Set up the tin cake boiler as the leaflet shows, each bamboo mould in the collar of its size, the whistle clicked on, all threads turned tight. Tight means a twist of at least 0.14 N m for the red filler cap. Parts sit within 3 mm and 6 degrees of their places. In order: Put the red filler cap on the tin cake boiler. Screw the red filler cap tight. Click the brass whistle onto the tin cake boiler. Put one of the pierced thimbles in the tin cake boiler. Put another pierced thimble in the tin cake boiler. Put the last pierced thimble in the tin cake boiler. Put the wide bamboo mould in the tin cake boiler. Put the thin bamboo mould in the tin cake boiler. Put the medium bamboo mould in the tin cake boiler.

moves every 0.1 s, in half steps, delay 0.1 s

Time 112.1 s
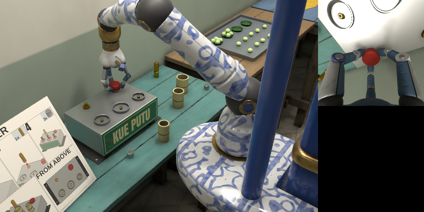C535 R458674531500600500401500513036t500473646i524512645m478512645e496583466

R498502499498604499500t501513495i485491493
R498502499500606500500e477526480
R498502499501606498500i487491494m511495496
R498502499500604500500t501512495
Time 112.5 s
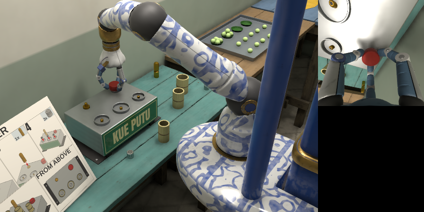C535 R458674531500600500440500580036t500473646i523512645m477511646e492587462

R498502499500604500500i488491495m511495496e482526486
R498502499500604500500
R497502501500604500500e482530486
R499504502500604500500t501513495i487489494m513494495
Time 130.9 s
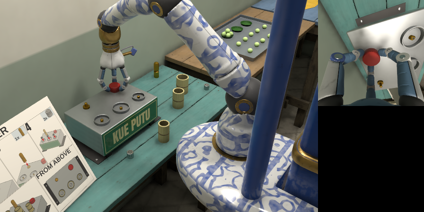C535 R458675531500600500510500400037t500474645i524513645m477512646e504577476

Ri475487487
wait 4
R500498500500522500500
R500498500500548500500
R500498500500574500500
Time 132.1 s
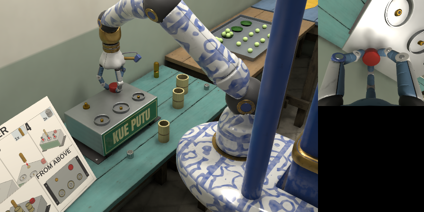C535 R458675531500600500442500419035t500475645i523513645m478512646e501579472

R500500500500602500500i474488486m525487486
R500498500500602500500
R498498499500602500500e480518479
R498500499500602500500
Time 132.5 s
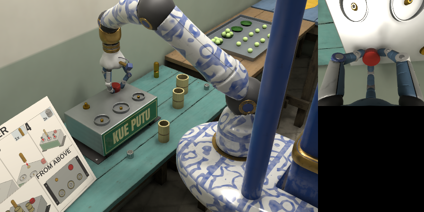C535 R458675531500600500402500483035t500475645i523513645m478512646e497582467

R498500499498602499500
R499500502498602499500e478524482
R497500501501602498500
R498500499501602498500
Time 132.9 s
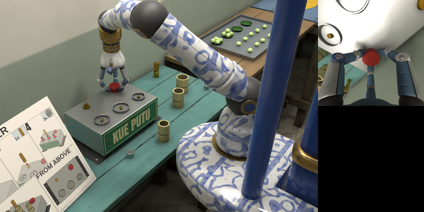C535 R458676531500600500418500557035t500475646i523513645m478512646e493586463

R499500502500602500500e482524484
R499500502500602500500
R499500502500602500500e482528486
R499500502500602500500i475489487m526488486
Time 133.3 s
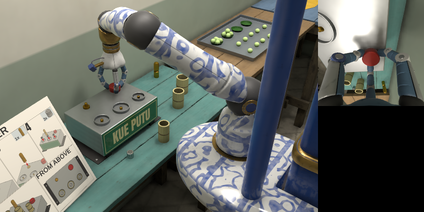C535 R458676531500600500481500598035t500475646i523513645m477511646e489592459

R499500502501602498500
R499502502501602498500e482528490
R499502502500602500500
R501502503500602500500e486528491
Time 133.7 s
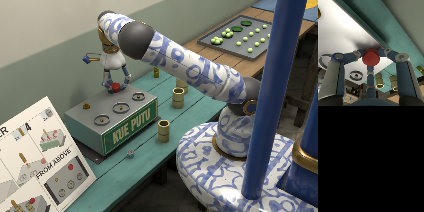C535 R458676531500600500555500584035t500475646i522513645m477511646e485597456

R501502503500598500500
R501500503501578498500
R501502503500558500500m527489486e490518497
R501502503500548500500
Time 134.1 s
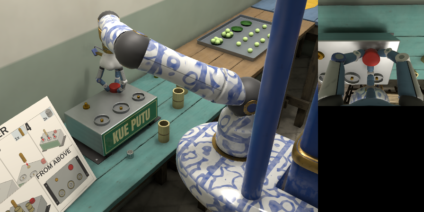C535 R458676531500600500596500529035t500475645i522513645m477512646e483602454

R501502503500546500500
R501502503498546499500
R501502503499546497500i473490487m525485486
R503502503501534498500
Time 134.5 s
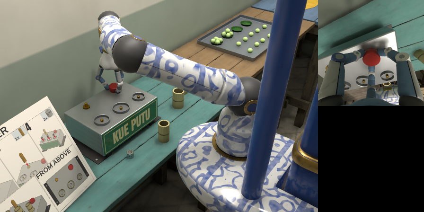C535 R458676531499600500600501494036t500475645i524512645m479515646e481605454

R503502503500522500500
R503502503500518500500i472490486m523483486e496510501
R500500500500498500500
Ri471493486m521481486
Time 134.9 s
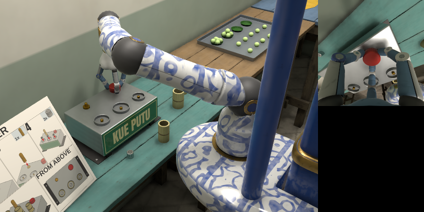C535 R458676531500600500597500475036t500475645i525511645m481516646e481606453

R501500503
Ri469492485m520482486
hold
Rt500514494i476491489m518486490
Rt500505498i490497497m507494497
Rt500499500i501500500m500501500
Rt500499500i501501500m499500500
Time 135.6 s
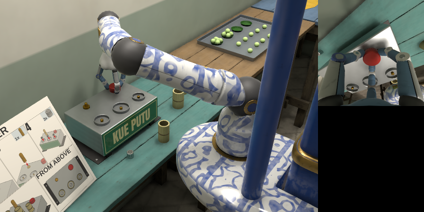C535 R458675531500600500598500479037t500475645i525512646m480515646e481606453

Rt500498500i501501500m499500500
Rt500498500i501502500m499500500
Rt500498500i501502500m499500500
Ri501501500
R500498500m498500499
R500486500t500495500i503502500m493502499
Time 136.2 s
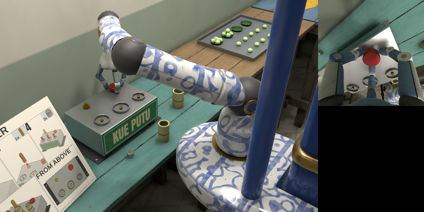C535 R458676531500600500598500478043t500471646i528515646m477517646e481606453

R500470500500496500500t500500501i499501501m498498500
R502454501500476500500t500501500i498500500m501497500
R501442503500452500500t500509498i489495497m512492497
R502434507500436500500t500501500i497499500m501499500
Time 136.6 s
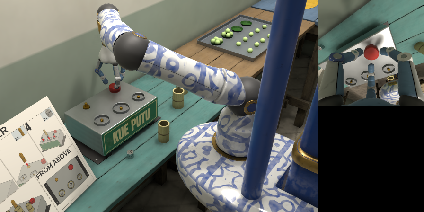C535 R458668531500600500600500491044t500471646i527515646m475515646e482602454

R505432510500428500500t500505499i493496498m505497498
R510432520500426500500t500497502i502501502m495502502
R515436530500426500500t500498501i502501501e522466535
R522452543500424500500m496502502e520474542
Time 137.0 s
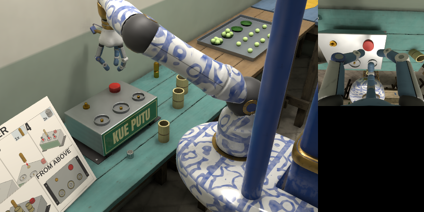C535 R459653534500600500590500544036t500474646i522513646m478513645e488592458

R526468555499424502500e521480553
R531488560499426502500
R534504564500426500500
R532518563500424500500
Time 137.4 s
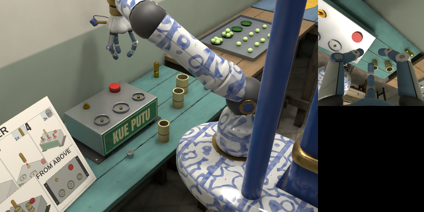C535 R466648546500600500552500585041t500472647i524514646m475514647e492588468

R531526560499424502500
R532528559501426503500e509508549
R532528559501426503500
R532530559502424501500
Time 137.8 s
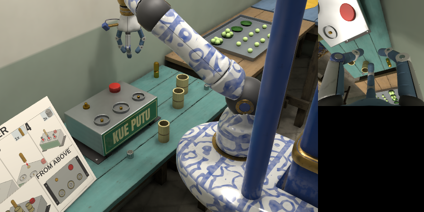C535 R473654559500600500498500600041t500472647i524514646m475514647e496588481

R531530560502424501500
R530530558501428503500
R532530559501434503500
R532530559502456501500
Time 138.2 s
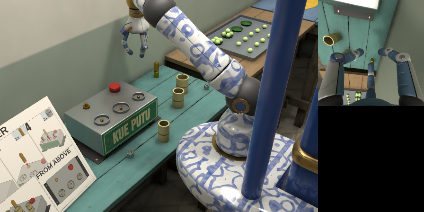C535 R479660572500600500445500584041t500472647i524514646m475514647e500591493

R532530559
R532530559500498500500e513540552
R532530559e516544554
R530532558
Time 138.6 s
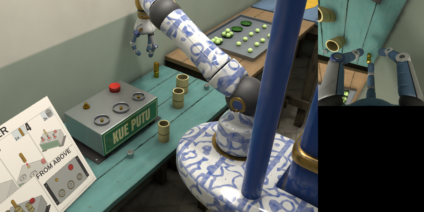C535 R486667585500600499434501575041t500472647i524514646m475514647e503598505

R530532556
R530534556
R529536553
R524536543
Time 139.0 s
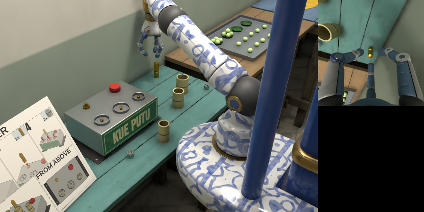C535 R493674598501600499435501576041t500472647i524514646m475514647e510608518

R517534531
R509528518
R502520507
R500510500
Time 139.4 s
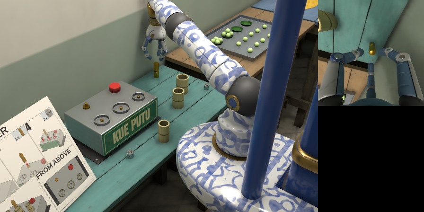C535 R496681604501600500435501576041t500472647i524514646m475514647e515617525

R498504499
hold
R500500500
hold
hold
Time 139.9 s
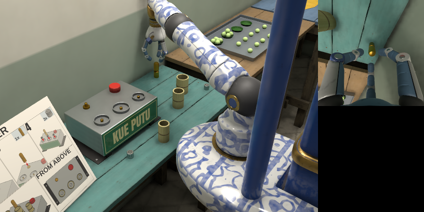C535 R496682603500600500435500576041t500472647i524514646m475514647e515617525

R501490509499472502500
R503484518501446503500
R504496514502446501500
R501508504500460500500
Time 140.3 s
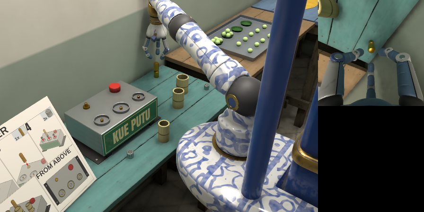C535 R496680606500600500418500557041t500472647i524514646m475514647e518619527

R499510502500478500500
hold
R498500499500498500500
hold
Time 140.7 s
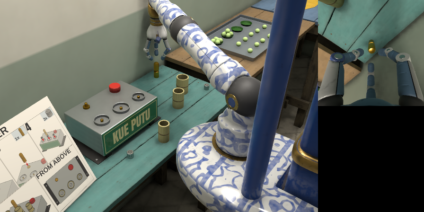C535 R496682606500600500410500544041t500472647i524514646m475514647e520621528

hold
hold
R500512500t500501500i499500500m501499500
R498526499t500506498i492496497m508495497
R498536499t500502500i499499500m502499500
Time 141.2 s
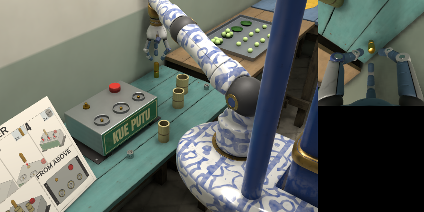C535 R496683606500600500410500544041t500472647i524514646m475514647e520621529

R498544499t500505499i494497498m506497498
R498554499t500511496i487492495m513493494
R500560500t500499501i502501501m498501501
R500546500
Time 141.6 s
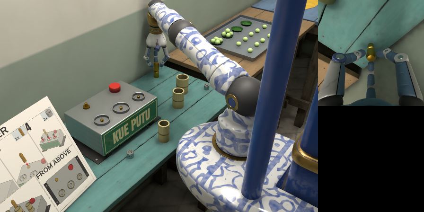C535 R495693606500600500410500544026t500478645i518510644m483510644e518625528

R500528500t500492503i508505504m491505504
R500512500t500497501
Ri501501501m499501501
hold
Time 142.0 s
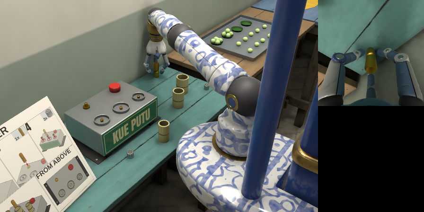C535 R495700606500600500410500544037t500474647i523513647m477513647e517628529

hold
hold
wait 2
Rt500506500i494496500m506496500
Rt500512500i489493500m511494500
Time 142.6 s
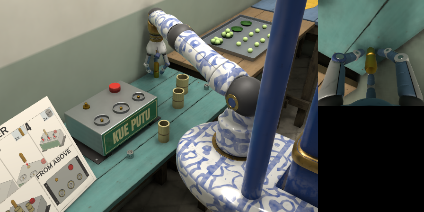C535 R495700606500600500410500544037t500474647i523513647m478513647e517628529

Rt500508499i493496499m506496499
Rt500506498i493496497m507496497
Rt500507495i489493493m510494493
Rt500510495i486491492m513493493
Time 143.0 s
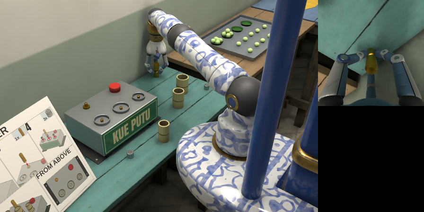C535 R495700606500600500410500544020t500482647i516510647m485509646e517628529

Rt500508496i490493494m509495495
hold
hold
R500478500
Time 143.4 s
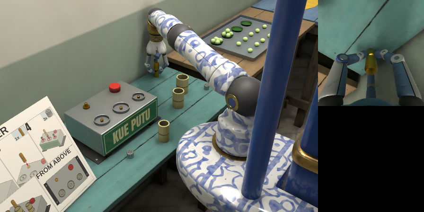C535 R495700606500600500410500544019t500482646i515509646m486508645e517628529

R501452498e496480494
R496430492
R488416484
R481410469t500509496i489492494m510495495
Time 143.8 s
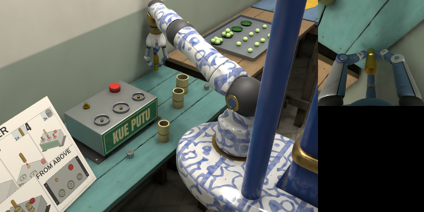C535 R495689605500600500410500544019t500482646i515509646m486508645e517623527

R474414452t500510495i487491493m512494494
R462428435t500512495i486490492m513493493
R455442425
R451456417t500511495e454442422
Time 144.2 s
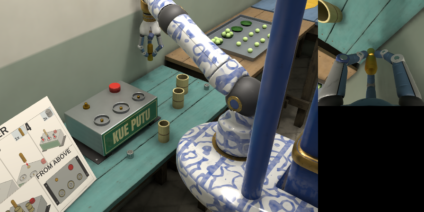C535 R488672594499600500410499544018t500482646i515509646m486508645e510607517

R449468412
R445476409499496497500
R445480409499490497500
R447480409498486499500
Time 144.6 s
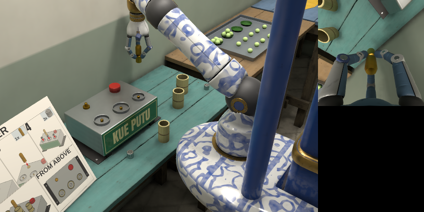C535 R477665574500600500409500542018t500483646i515509646m486508645e501595499

R447480409500482500500e484468427
R447480409500478500500e487472429
R445478409498478499500t500509496i488491494m510494495e494474435
R447478409498478499500t500508496i490492494m508495496
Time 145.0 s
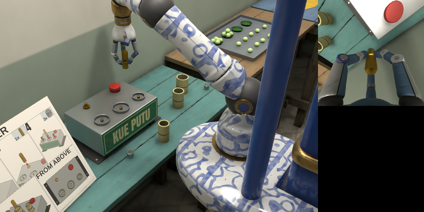C535 R465661554499600501404499529018t500483646i515509646m486508645e498587483

R447480409498478499500t500509496i488491493m510494495
R447480409500478500500t500508496i491493494m508496496
R447480409500478500500i491493495
R447480409498478499500e500492449
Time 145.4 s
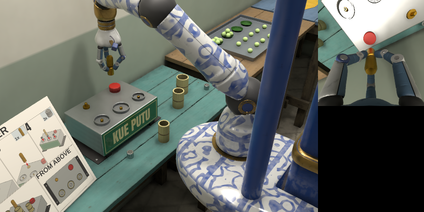C535 R453657534499600501401499512019t500482646i516509646m486508645e498581470

R447484409498480499500
R447490409500480500500
R449496412500478500500i489492494m508495496
R457510425498482499500t500510496i488491493m510494495
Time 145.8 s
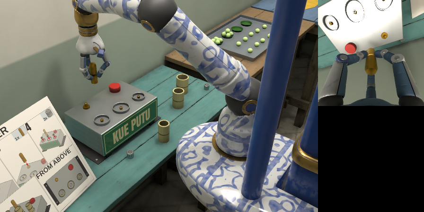C535 R442654515500600501400500496019t500482646i516509646m486508645e498579459

R468524443498486499500t500508497i490493495m507495497
R483528467500490500500e489510482
R494524487500494500500e491510489
R499514497m508495496
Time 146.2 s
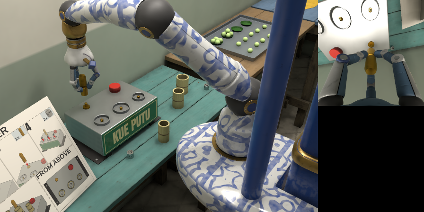C535 R435659504500600500401500486019t500482646i516509646m486508646e497581454

hold
R502500501499500502500
hold
hold
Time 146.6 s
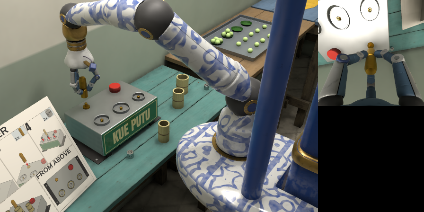C535 R436660504500600500401500486019t500482646i516509646m486508646e496581453

R499512502
R499524504
R499528502501500498500
R502526501
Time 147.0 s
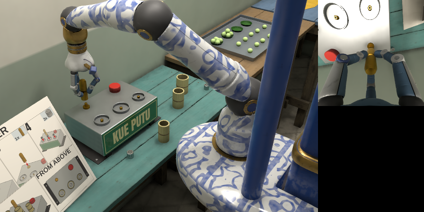C535 R435664505500600500401500486019t500482646i516509646m486508646e496582454

R500522500
R500518500
R500516500
R500514500
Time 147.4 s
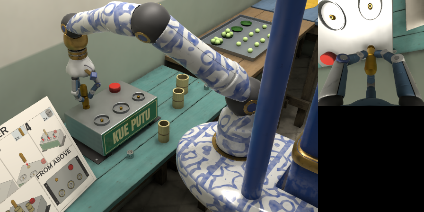C535 R435668505500600500401501486019t500482646i516509646m486508646e494584454

hold
hold
hold
R500504500t500515493i483488490m515491491
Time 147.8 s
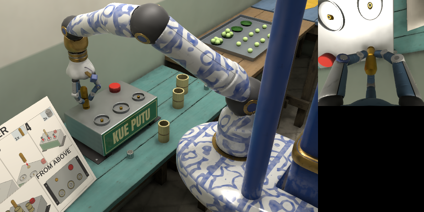C535 R435670505500600500401500486019t500482646i516508646m486508646e494584454

R500508500t500522487i474483481m524486482
R500512500t500524486i473482480m526485481
R499516502t500526483i469481475m528483477
R499520502t500529481i466479471m531481474
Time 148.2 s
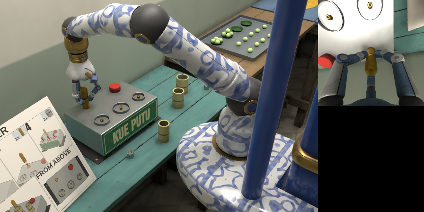C535 R435671504500600500401500486017t500483645i515508645m487508645e494585454

R499524502t500531479i463478467m534479470
R500526500t500530480i463479467m535479468
R499526502
R497526501
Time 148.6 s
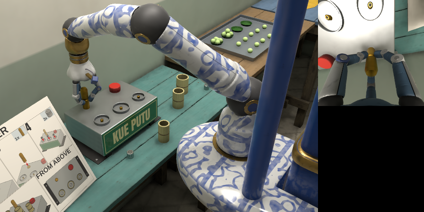C535 R436671504500600500401500486016t500484644i515508645m488508644e493585454

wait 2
R497518501
R497510501
R499504502
R499498502
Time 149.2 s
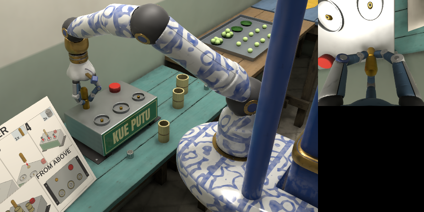C535 R436671504500600500401500486016t500484644i515508645m488508644e494585454

R499496502
R499496502
hold
hold
R500500500
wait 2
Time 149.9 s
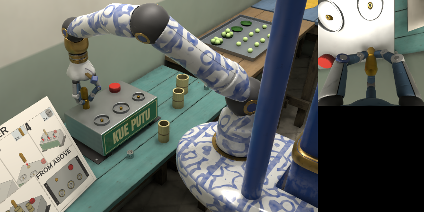C535 R436671504500600500401500486017t500483645i516508645m487508645e494584454

hold
Rt500519489i475486483m524486483
Rt500503499i495497498m505497498
Rt500499500i501500500m499500500
Rt500499500i501501500m499501500
Rt500499500i501501500m499501500
Rt500498500i501501500m499501500
Rt500498499i502501499m498501499
Rt500498499
Rt500499500i501501500m498501500
Rt500498501i502502501m496502501
R500490500t500494502i505504502m492504502
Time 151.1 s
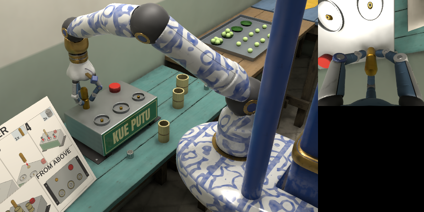C535 R436671504500600500401500486026t500478645i519510645m484510645e494584454

R499470502t500494501i505504501
R499446502t500498501i501501501m497501501
R500428500500502500500
R490418497501512503500i499499500
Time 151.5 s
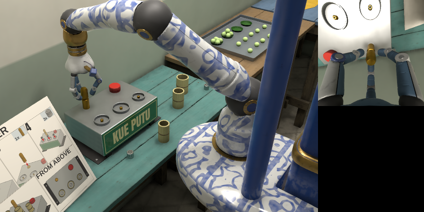C535 R435663505500600500401500486037t500474646i523513647m477513646e496582454

R467420491503530505500
R444438484504544508500e484520491
R421468479506550508500
R410498473508552509500
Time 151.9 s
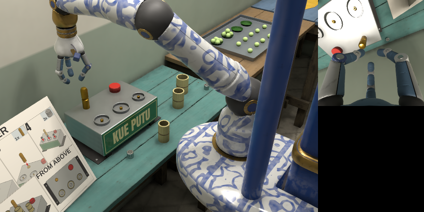C535 R427647502496600504401496511035t500475646i522513646m478512646e496582454

R413532476508552509500
R425558478510552509500
R442580483510552507500
R459594489508544507500
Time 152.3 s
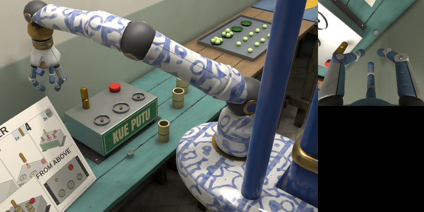C535 R409655498494599513413488547035t500475646i522513646m478512646e486595453

R473602493504524506500
R483602494e480546485
R489602496e481548488
R492598498
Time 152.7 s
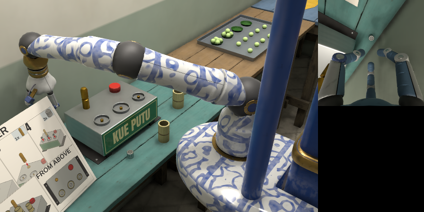C535 R403676496493598517421484560035t500475646i522513646m478512646e480607450

R496584499
R500564500
R502542501
R500524500
